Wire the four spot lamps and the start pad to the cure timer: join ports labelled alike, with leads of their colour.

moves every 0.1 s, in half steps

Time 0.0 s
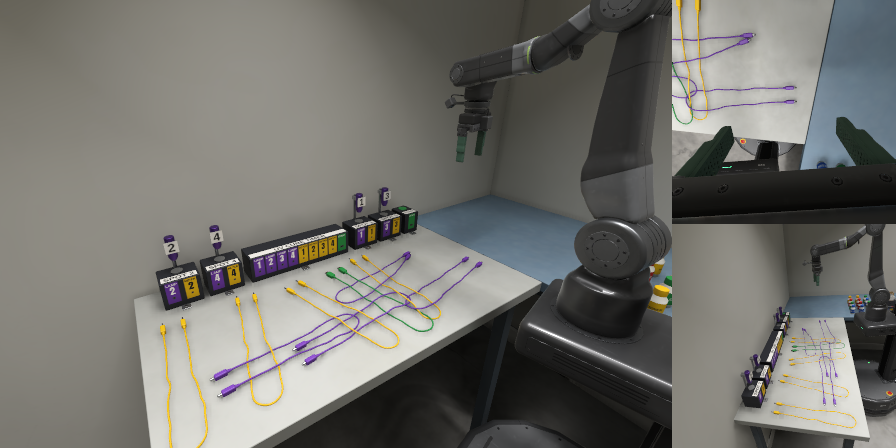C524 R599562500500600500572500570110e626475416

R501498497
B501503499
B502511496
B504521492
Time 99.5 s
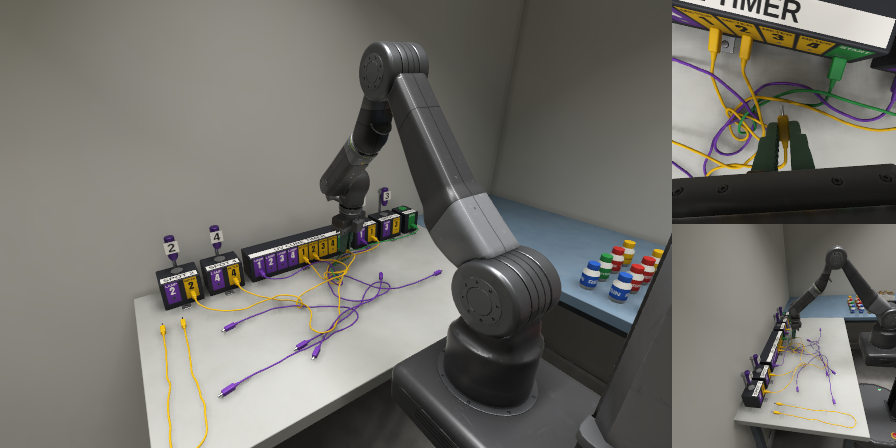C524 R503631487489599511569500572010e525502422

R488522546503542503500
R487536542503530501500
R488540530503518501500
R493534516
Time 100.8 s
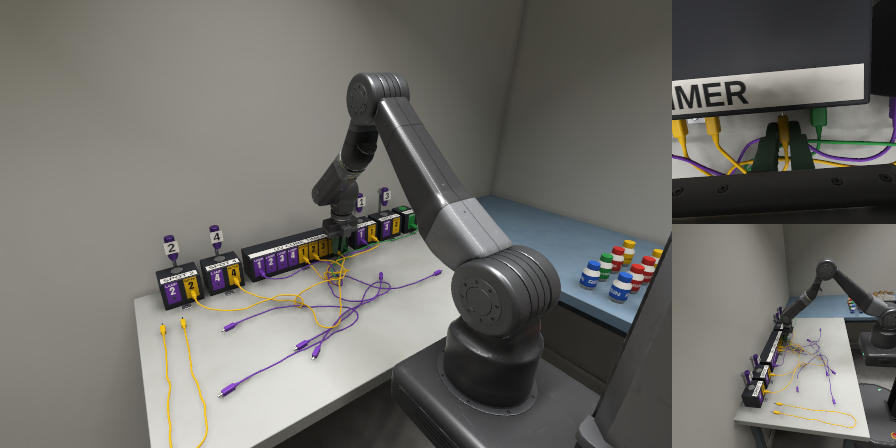C524 R497641501491598515585500553011e519514432

R487498520
R487500520
R488500520
hold
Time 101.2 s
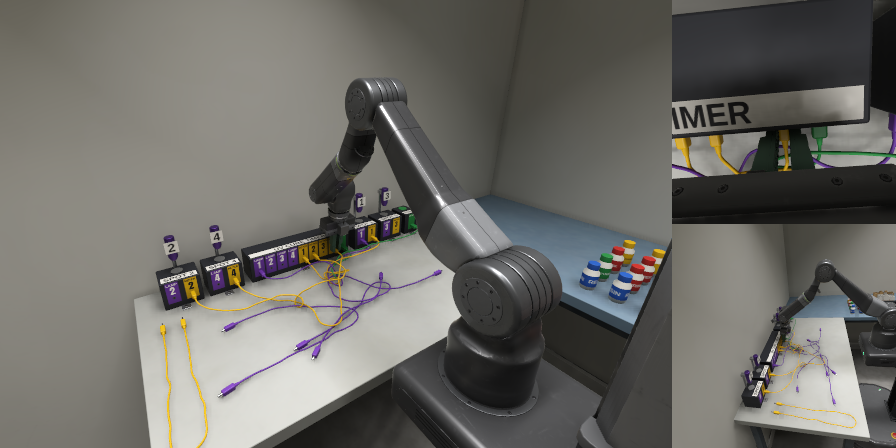C524 R496641504491599514585500553010e518517433

hold
R497500503
R503500497
R504500494
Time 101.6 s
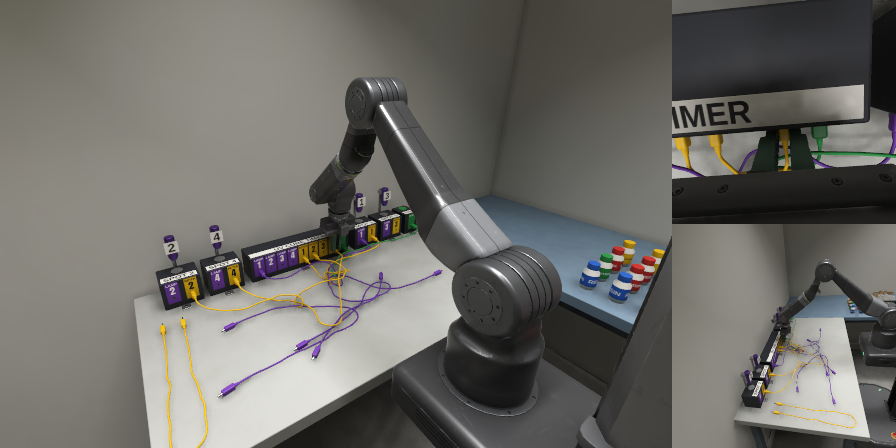C524 R496641504491598515585500553010e519516433

hold
R502498495
hold
R502498495500500500516
hold
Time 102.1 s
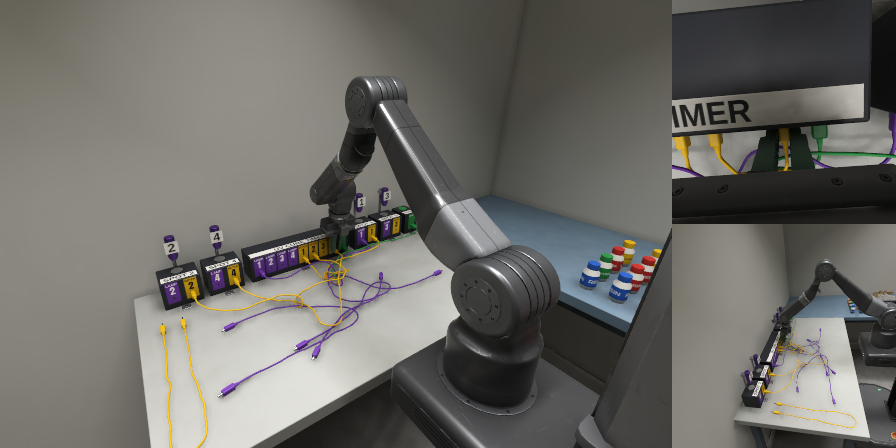C524 R496641504490598516585500553010e519516432

hold
hold
hold
hold
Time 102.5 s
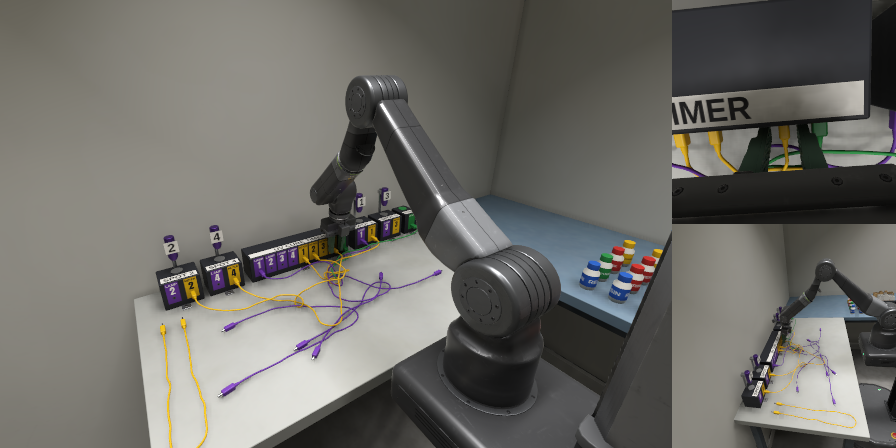C524 R496641503490598516585500553026e519515432

R501496497
R499480486
R493464471
R468466452
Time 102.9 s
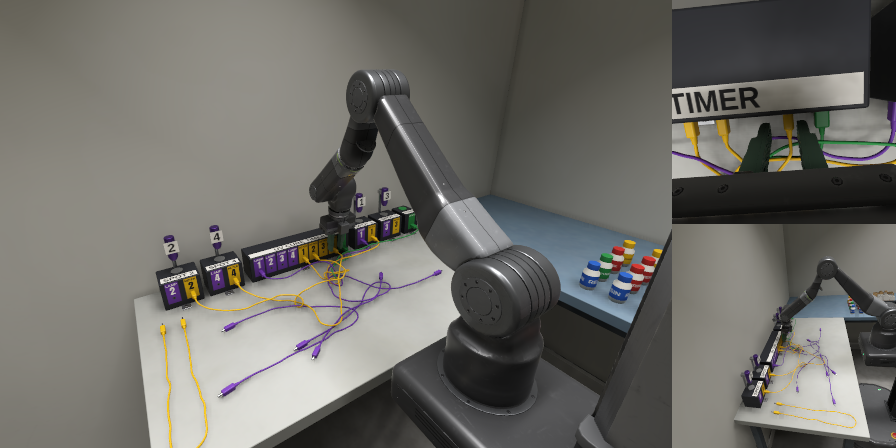C524 R495637500490598516585500553026e519512429

R441478438
R420490429
R408496425
R403500424500502500500
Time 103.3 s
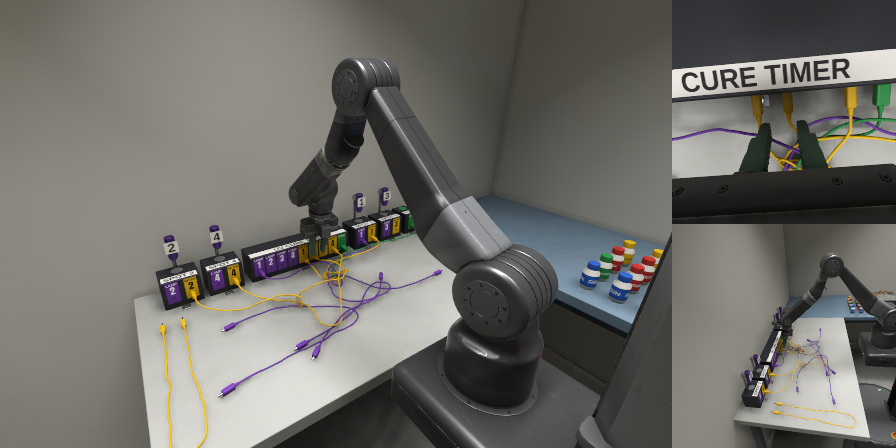C524 R478634485491598516585500553026e511508419

R403500424
R405500424
R405500424
R405500424499502503500
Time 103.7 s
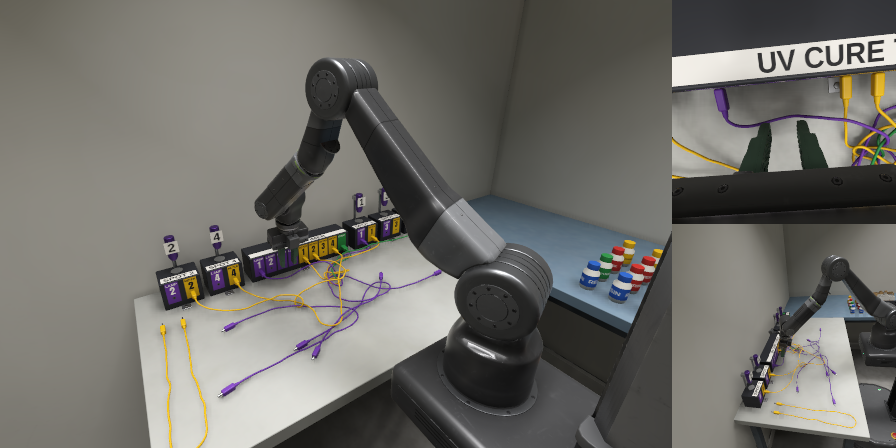C524 R457634468491598516585499552026e500509408

R405500424
R406500426
R406500426501502502500
R405500424
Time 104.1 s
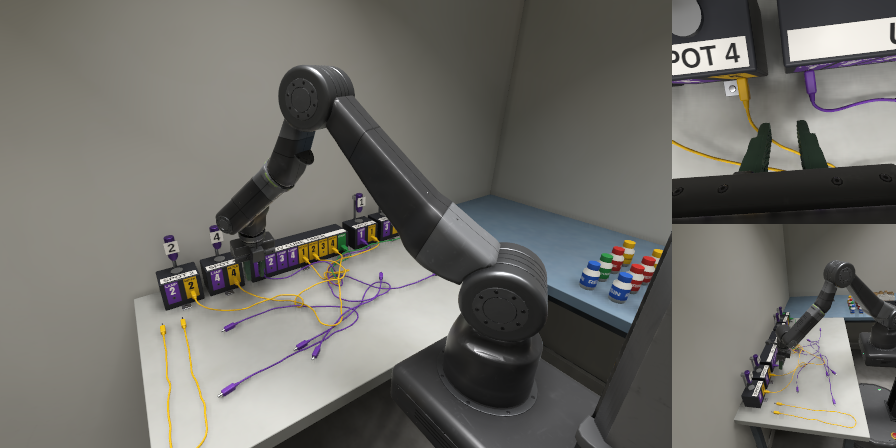C524 R435635452490598517586500551026e489512398

R405500424
R406500426
R406500426500502500500
R406500426
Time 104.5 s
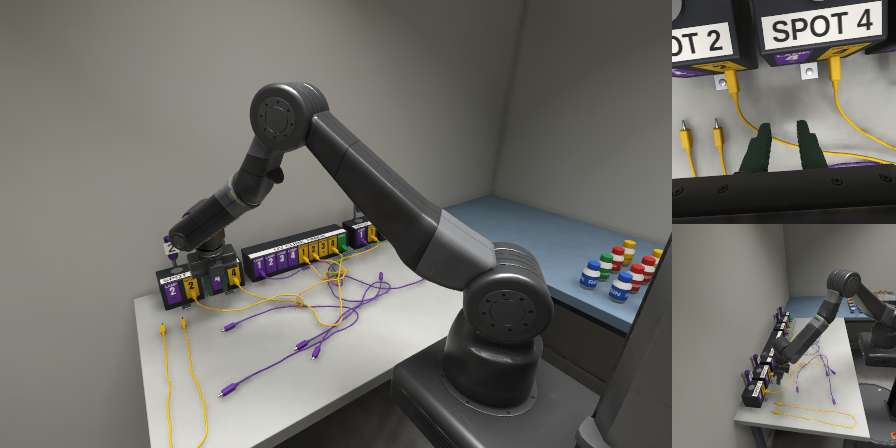C524 R413635435491598517587499550026e479519387

R408504425501500502500
R408510427501500502500
R412512432
R434512447
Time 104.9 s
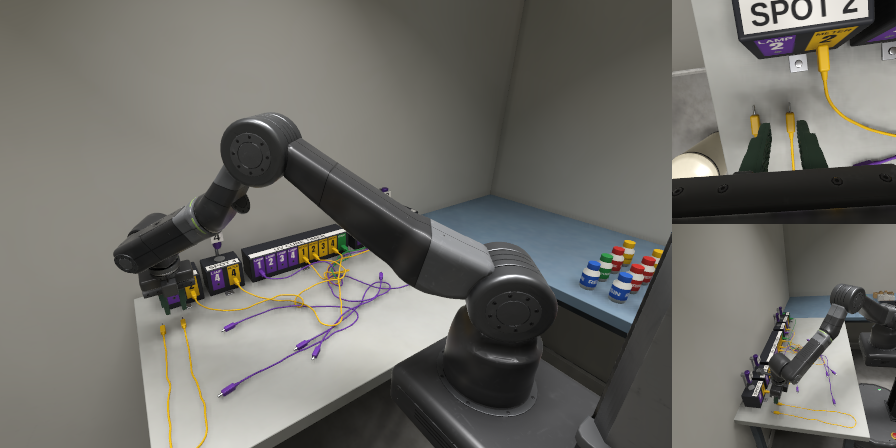C524 R392637419491598517587499549026e469530378

R457508463
R480502482
hold
R502498499
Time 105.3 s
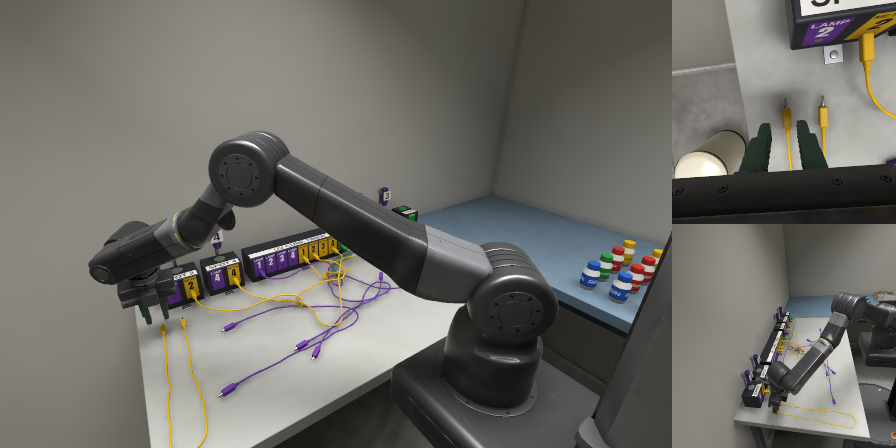C524 R386639414491598517587500549026e466535375

hold
R502502499
R504518500500502500500
R507532501
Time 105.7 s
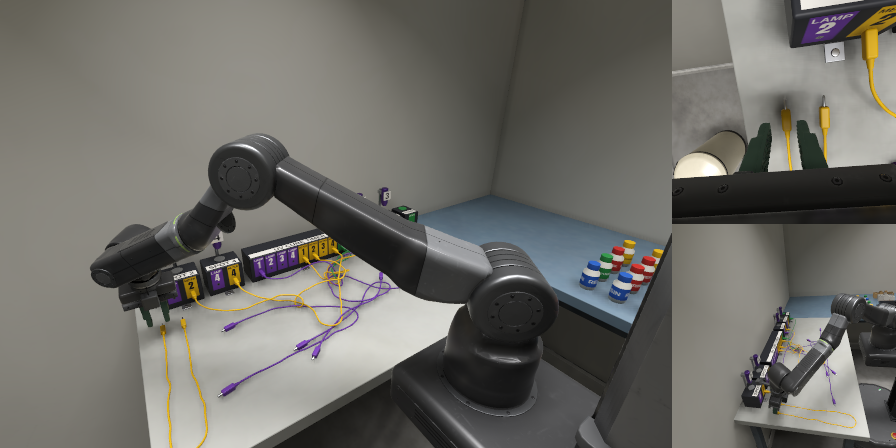C524 R386642414491598517587500548026e466536375

R505534502
R504528500
R504522500
R502516499
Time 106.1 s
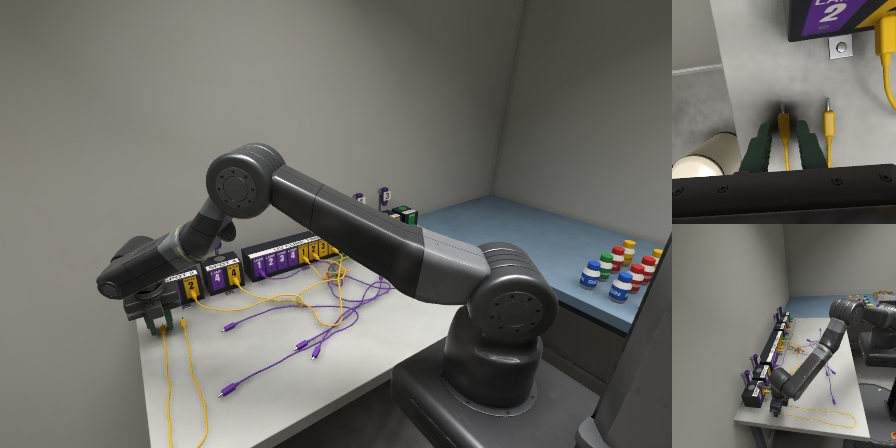C524 R387648414491598517587500549026e464539375

hold
hold
R504498499501500502473
hold
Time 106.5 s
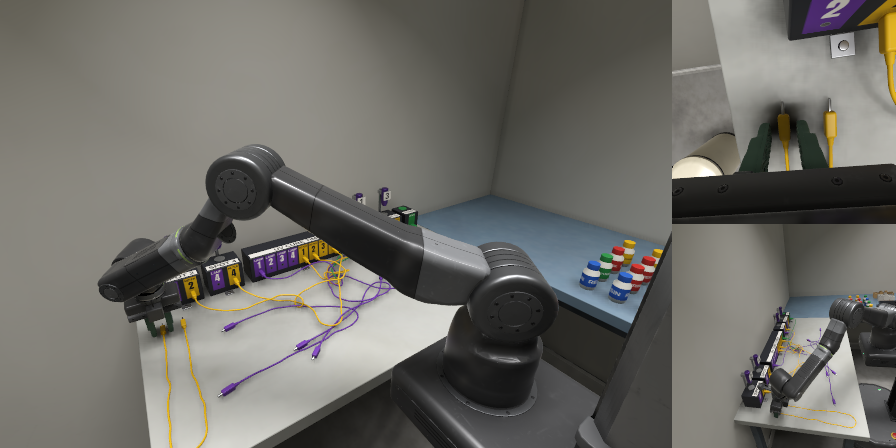C524 R387649414490598518587500549026e464540375

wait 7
R503496501
hold
R503496501
hold
